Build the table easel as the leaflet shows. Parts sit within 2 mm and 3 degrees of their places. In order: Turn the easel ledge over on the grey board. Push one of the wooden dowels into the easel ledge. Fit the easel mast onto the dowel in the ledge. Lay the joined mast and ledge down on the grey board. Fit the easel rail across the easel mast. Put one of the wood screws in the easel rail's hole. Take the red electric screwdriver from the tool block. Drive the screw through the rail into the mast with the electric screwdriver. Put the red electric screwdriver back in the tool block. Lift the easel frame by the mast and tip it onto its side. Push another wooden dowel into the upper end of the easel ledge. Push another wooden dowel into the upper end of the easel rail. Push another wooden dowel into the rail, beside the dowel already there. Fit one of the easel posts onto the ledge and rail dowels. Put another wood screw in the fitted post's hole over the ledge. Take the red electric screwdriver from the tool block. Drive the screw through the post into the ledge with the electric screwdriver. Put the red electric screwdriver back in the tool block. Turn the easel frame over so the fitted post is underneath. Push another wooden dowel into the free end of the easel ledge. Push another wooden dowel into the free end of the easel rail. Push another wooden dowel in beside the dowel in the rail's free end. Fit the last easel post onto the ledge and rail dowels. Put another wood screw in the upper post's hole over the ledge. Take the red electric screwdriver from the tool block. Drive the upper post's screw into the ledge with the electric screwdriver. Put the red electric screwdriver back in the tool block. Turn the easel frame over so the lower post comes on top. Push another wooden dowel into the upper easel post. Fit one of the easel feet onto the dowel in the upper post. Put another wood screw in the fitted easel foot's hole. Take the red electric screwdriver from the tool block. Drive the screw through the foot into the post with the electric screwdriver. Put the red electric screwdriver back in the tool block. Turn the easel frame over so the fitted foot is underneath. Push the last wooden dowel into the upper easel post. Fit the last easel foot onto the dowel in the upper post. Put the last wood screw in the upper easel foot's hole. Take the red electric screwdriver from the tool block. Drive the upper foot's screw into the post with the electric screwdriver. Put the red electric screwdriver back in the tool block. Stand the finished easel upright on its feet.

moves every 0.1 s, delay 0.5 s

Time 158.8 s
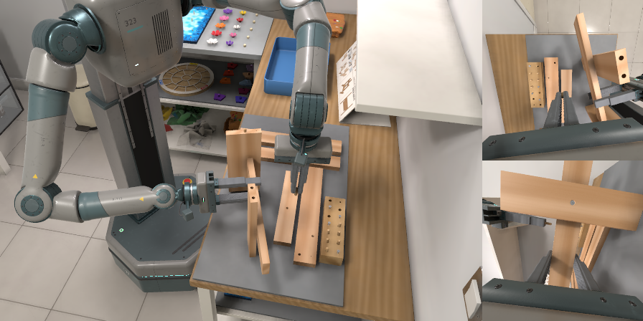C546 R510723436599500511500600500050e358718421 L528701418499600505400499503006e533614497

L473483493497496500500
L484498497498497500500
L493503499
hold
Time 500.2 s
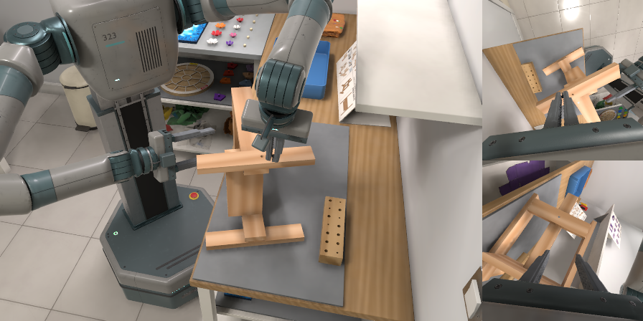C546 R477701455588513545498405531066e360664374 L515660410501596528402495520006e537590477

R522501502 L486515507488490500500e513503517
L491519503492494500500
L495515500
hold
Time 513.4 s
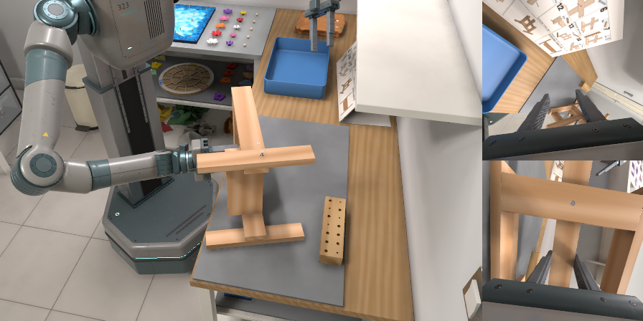C546 R505716462599500512500400506050e375678410 L570693579504568427566443451066e504647688

L535503561499469514500e491496505
L535503561499469513500e494493504
L534502562499469512500e496493503
L534502563499469512500e498491502
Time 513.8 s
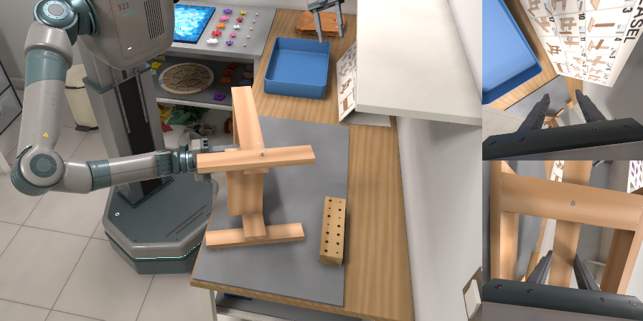C546 R505716462599500512499400506050e375678410 L583696600518568429589458483066e496650692

L534501563499469511500e503491500
L534500563499469511500e505488499
L534500563499469510500e509489497
L534500563500469509500e513488495
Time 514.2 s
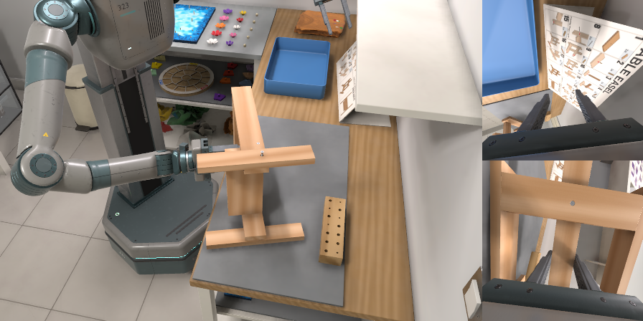C546 R505716462599500512500400506050e375678410 L595697621532570436595474518066e493649693

L534501563500468509500e517488493
L533502563500468508500e518487492
L533504560500467508500e523487489
L531507553500469507500e524489487
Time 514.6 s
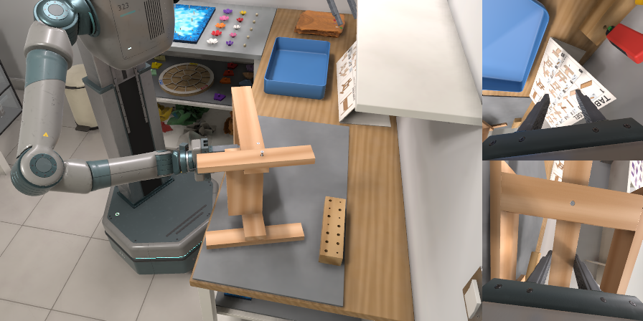C546 R505716462599500512500400506050e375678410 L607698644543574449584487552066e494645693

L528512536500475505500
L522516520501483503500
L513513507501491501500
hold
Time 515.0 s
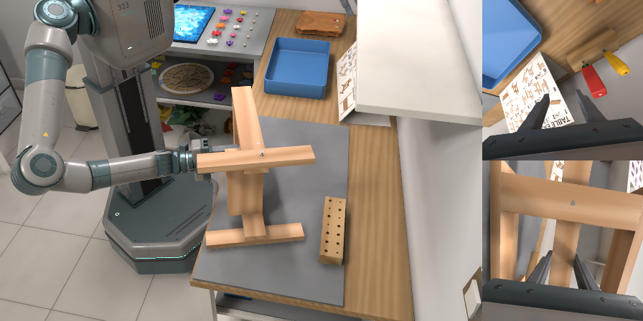C546 R505716462599500512499400506050e375678410 L618699666550579465560497580066e500641691

hold
hold
hold
hold
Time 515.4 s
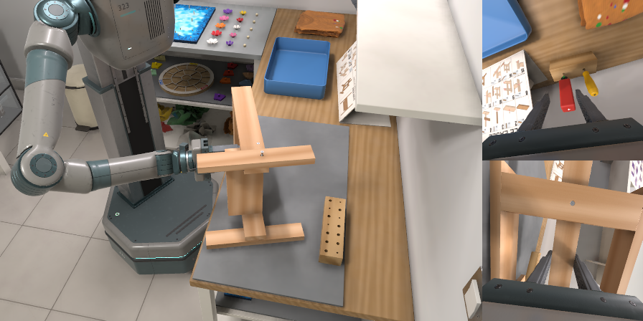C546 R505716462599500512499400506050e375678410 L628704678553582479536500593066e508639686

hold
hold
hold
hold
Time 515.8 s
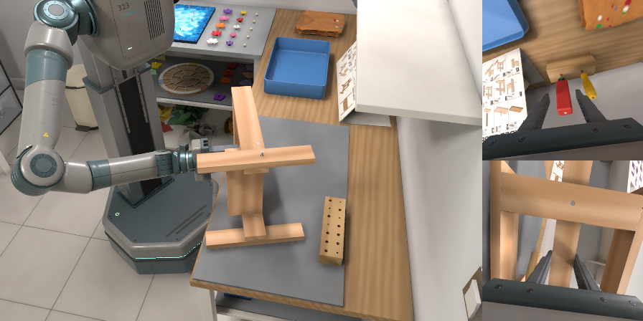C546 R505716462599500512499400506050e375678410 L628705678553582481534500594066e508639686

L499498499
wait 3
L505509497500499501500
L513520494501499502500
L522535491501499502500
L526542490
R499499500 L526542491
L523536493
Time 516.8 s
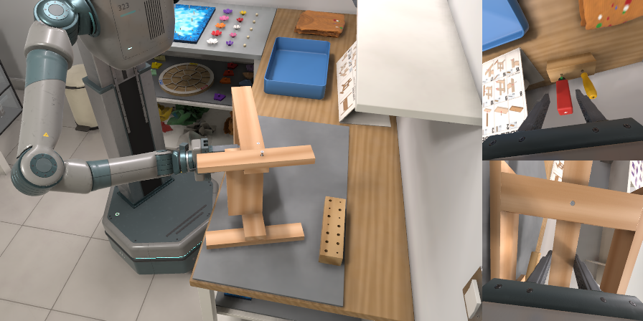C546 R505716462599500512500400506050e375678410 L629705678553582481534500594066e508639686

L518528495
L514521496
L508512497
hold
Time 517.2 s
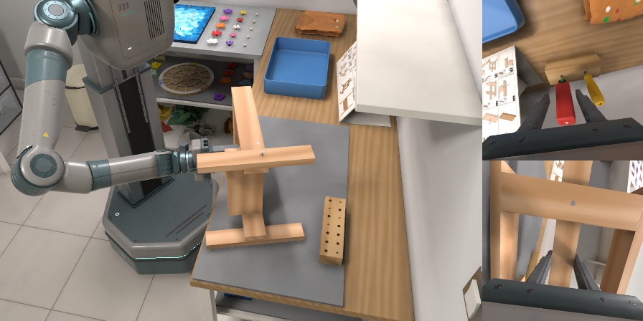C546 R505716462599500512500400506050e375678410 L636717674552584481533500594066e521638676

hold
hold
hold
hold
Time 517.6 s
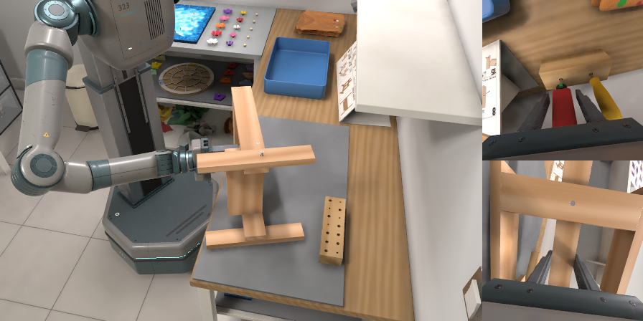C546 R505716462599500512500400506050e375678410 L643728673552584482533500594066e532639665

hold
hold
L497498500
hold
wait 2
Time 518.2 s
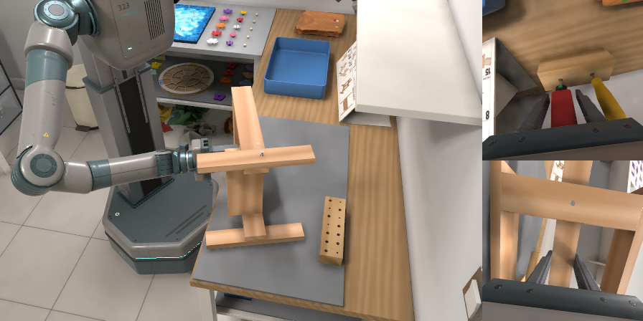C546 R505716462599500512500400506050e375678410 L644728673552584482533500594066e532639665

hold
L498497499500500500460
L498497499500500500460
L498498499500500500460
L498498499500500500490
L498492500500500500490
